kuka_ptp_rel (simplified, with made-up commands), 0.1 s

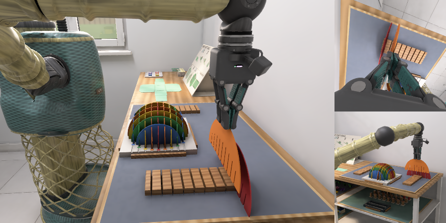R joints 132 50 49 81 -64 -88 93, 811 -457 183, 0 0 -100, -95 -32 0, 2. Torso joints 466. Camera 781 -879 364, -22 90 -38, 97 24 -1

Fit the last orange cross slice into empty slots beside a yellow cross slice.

PTP_REL {A1 1.40, A2 0.38, A3 1.16, A4 1.86, A5 0.12, A6 -1.53, A7 -3.69}
GRIP(0.0)
